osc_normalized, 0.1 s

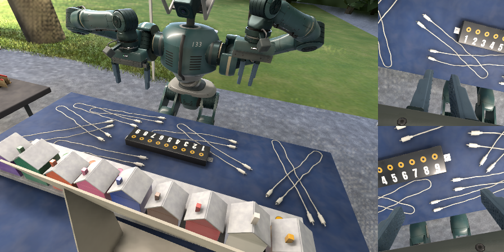R 403 -105 258, 0 0 -100, 0 -100 0, 110. L 387 292 338, 0 0 -100, 0 -100 0, 23. Base. Camera 1000 270 597, -77 -18 -62, -29 96 7

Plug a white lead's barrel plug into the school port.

[-0.005, 0.007, -0.019, 0.044, 0.056, -0.097, -0.27, 0.000, 0.000, 0.000, 0.000, 0.000, 0.000, 0.57, 0.002, 0.000, 0.000]
